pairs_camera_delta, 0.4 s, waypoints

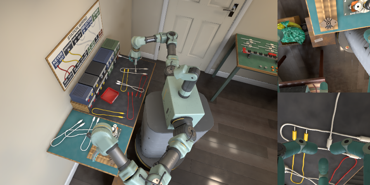R -41 -277 1508, -12 54 83, 92 37 -11, 24, tips 0 -20 133, 18 10 132, -18 10 133. L -158 300 850, -5 56 83, -6 -83 56, 142, tips 0 82 147, 71 -41 147, -71 -41 147. Base. Camera 1190, 5 -56 -83

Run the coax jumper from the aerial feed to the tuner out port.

R: position x=+21 y=+25 z=-20 rotation rx=+0.7 ry=-9.6 rz=-21.9 grip=+1 thumb thumb_x=+0 thumb_y=-1 thumb_z=+0 index index_x=+0 index_y=+0 index_z=+0 middle middle_x=+0 middle_y=+0 middle_z=+0 | L: position x=+0 y=+0 z=+0 rotation rx=+0.0 ry=+0.0 rz=+0.0 | base forward=+0 left=+0 turn_left=+0.0
